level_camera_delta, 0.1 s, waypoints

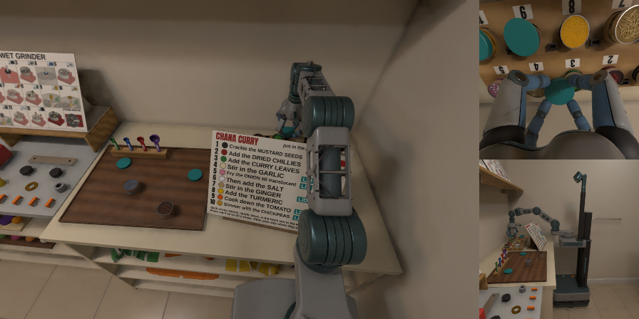R 210 603 714, 1 100 8, -62 -6 78, 52, tips 0 -35 156, 36 0 157, 0 36 157, -35 0 157. Base. Head 5 48. Camera 1566, 0 74 67, 100 0 0

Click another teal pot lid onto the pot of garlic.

R551500508500501500485t500506498i491500497m500489496r510500497 B500500500 E499500
